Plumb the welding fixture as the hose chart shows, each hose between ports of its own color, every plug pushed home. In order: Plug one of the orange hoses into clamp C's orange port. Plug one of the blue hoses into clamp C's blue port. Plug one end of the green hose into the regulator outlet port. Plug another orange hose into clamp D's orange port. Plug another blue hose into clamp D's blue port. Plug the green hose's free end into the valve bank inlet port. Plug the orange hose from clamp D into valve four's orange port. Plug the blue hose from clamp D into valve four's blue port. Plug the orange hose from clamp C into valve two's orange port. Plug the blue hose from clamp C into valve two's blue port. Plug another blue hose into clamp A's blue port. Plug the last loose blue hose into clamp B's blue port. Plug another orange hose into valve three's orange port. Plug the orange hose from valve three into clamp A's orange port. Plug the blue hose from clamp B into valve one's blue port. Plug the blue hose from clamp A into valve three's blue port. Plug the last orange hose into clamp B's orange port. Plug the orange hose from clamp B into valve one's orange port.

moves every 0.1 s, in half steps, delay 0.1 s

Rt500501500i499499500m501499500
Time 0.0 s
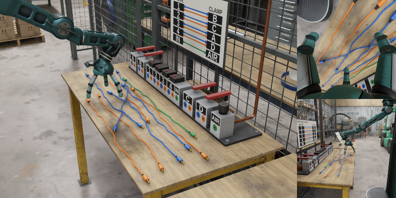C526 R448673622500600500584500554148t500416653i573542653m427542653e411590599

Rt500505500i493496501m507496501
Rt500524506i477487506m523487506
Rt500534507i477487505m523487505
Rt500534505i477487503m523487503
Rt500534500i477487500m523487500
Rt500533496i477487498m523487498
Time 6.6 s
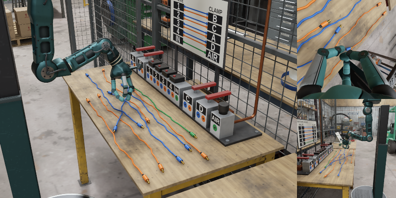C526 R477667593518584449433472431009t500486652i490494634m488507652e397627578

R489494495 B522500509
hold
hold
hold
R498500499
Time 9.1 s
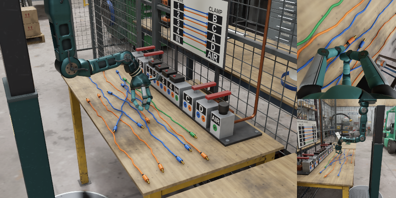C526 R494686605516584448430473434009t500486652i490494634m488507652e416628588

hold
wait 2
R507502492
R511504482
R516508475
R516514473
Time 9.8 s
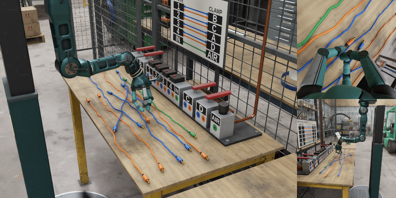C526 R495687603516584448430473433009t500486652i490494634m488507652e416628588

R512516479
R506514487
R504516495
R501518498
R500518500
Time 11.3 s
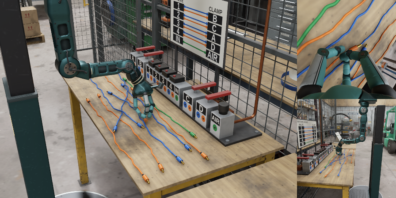C526 R497694599517584448430473433008t500486652i490494634m489506650e416628588

Rm482510507
Rt500518492m494504505
Rt500523488m514492492
Rm518490487
hold
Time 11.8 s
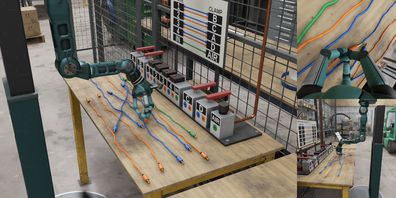C526 R496694599517584448431473433000t500494649i490494633m493504648e416628588

hold
hold
hold
hold
hold
hold
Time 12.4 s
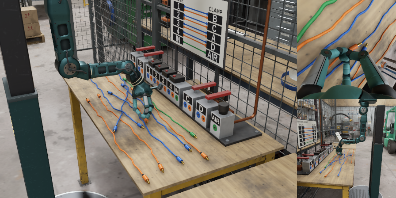C526 R496695598517584448431473433000t500495649i489494632m494503647e416628588

hold
hold
hold
Rt500495500m495503506
Rm494503506
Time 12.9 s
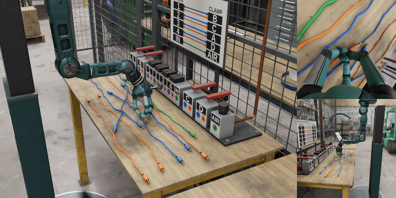C526 R496695598517584448431473433000t500495649i489494632m494503646e416628588

Rt500496499
Rt500500499m491505507
Rt500501499m487507508
Rm484510508
Rm479512508
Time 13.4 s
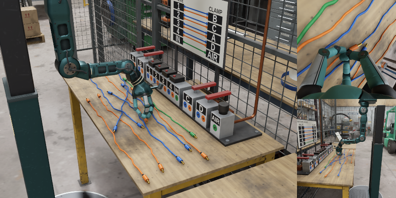C526 R496694599517584448431473433003t500490649i490494633m494504649e416628588

Rt500500501m479512508
Rt500499501m479512508
Rt500498502m479512508
Rt500497502m479512508
Rt500497502m479512507
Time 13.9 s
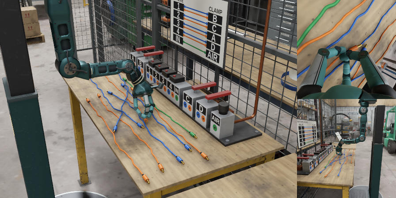C526 R497694599518584448431473433005t500490650i490494633m491505650e416628588

Rm479512507
Rm479512507
hold
Rm481511507
R492506498m483510507
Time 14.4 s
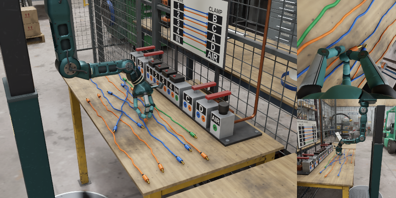C526 R497694599518584448431473433008t500487652i490494633m489506650e416628588

R492494500m484509507
R491480508m486508506
R488468521m490506505
R487464530m500500501
R490474528m509495497
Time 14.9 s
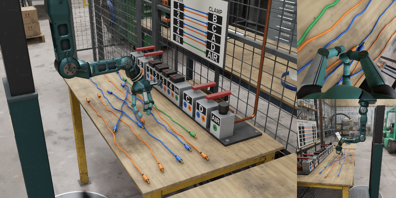C526 R495689601517584448431473433018t500487652i490494633m476514657e416628588

R494488519m511494496
R500500508m509495496
hold
hold
hold
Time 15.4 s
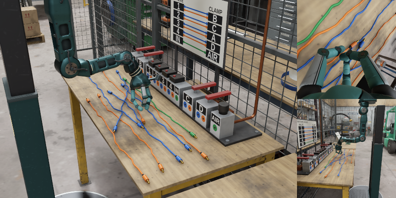C526 R494686605517584448431473433010t500487652i490494633m487508653e416628588

hold
hold
R500502500
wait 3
Rt500494500m495503500
hold
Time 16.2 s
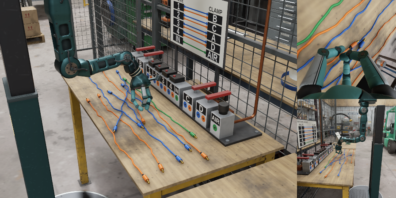C526 R494686605517584448431473433010t500486652i490494633m488507652e416628588

hold
hold
hold
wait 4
R498500485500502500500
R496500470500506500500
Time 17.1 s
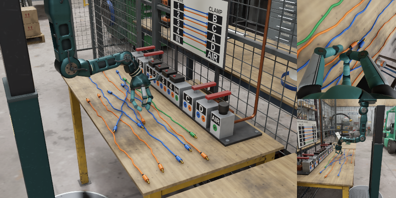C526 R494686605517584448431473433017t500481652i490494633m483510652e416628588

R496504457500508500500
R498508451500508500500
R497518453500506500500
R498526464498504499500
R497526480498504499500
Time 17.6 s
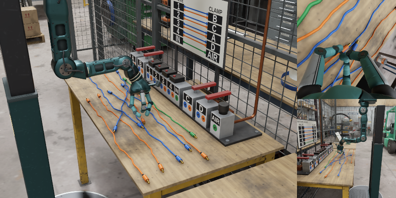C526 R493689593513584448426473438017t500481652i490494633m483510652e412628587

R500518494
R510508501
R520502504
R525500507
R525500507
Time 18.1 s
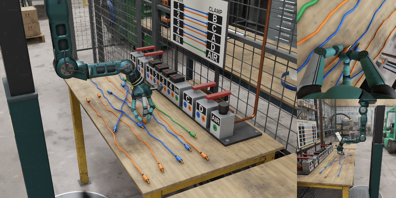C526 R495692592513584447426473439017t500481652i490494633m483510652e414628587

R515502504
R502504501
R494504505
R493504510
R494504515
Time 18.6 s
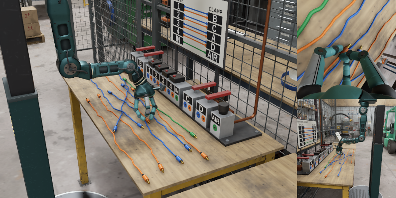C526 R497693593513584447426473439016t500481652i490494633m484509652e417628589

R495504517
R495502517
R496502515
R497508510
R499516504
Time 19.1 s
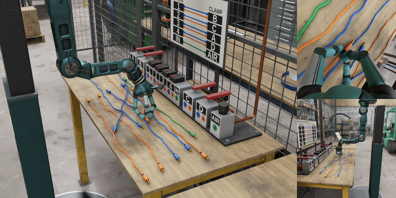C526 R496693597513584447426472439015t500481652i490494633m486508651e417628589

hold
Rt500498502
hold
Rt500497502
R500512500t500496502
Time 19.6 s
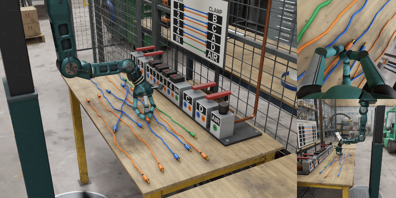C526 R496694598513584447426473439012t500483652i490494633m488507649e418628589

Rt500498501m512493497
Rt500509501m517490490
Rt500522492m517490489
Rm517490486
hold
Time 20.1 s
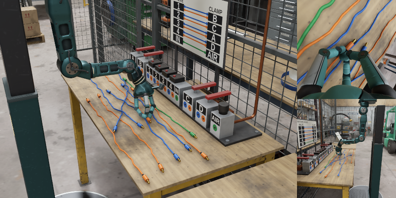C526 R497694598514584447425473439004t500490652i490494633m493504649e418628589

Rt500514492
Rt500514493
hold
Rm519490485
Rm519490485
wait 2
R498494493499494502500
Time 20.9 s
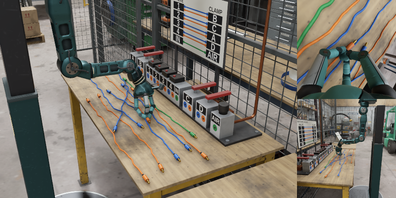C526 R497694598513584447426473439004t500490652i490494633m493504649e418628589

R502478494499488502500
R512466495500480500500
R514466496500472500500
R516470496500466500500
R520472495500464500500
